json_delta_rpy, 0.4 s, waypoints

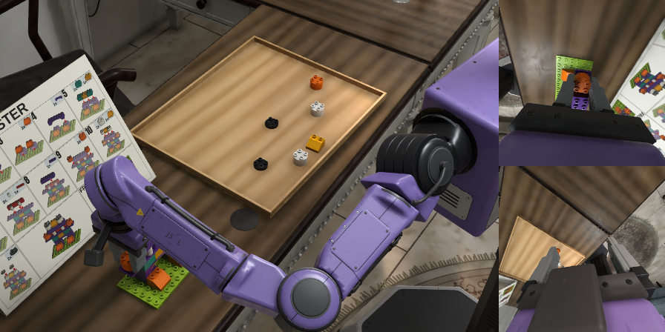R 594 -303 302, 0 0 -100, -52 -85 0, 94. L 366 623 100, 9 -5 -99, 96 25 8, 30. Camera -311 977 1069, 51 -49 -71, -69 -73 0

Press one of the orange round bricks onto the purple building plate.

{"right": {"position": {"x": 0.0, "y": -0.2, "z": 0.0}, "rotation": {"roll": 0.0, "pitch": 0.1, "yaw": -0.1}}, "left": {"position": {"x": 5.0, "y": -2.9, "z": -5.9}, "rotation": {"roll": 1.4, "pitch": 2.3, "yaw": -0.1}, "grip": 0.01}}
